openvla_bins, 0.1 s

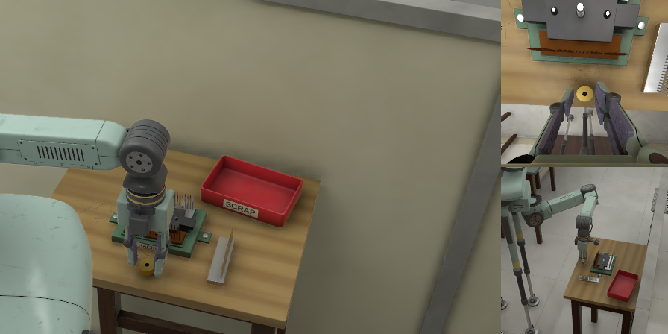R -181 158 1389, -7 76 64, 98 17 -9, 36. Base. Camera 1065, 7 -76 -65

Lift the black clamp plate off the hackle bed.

130 116 121 132 136 130 78 128 128 128
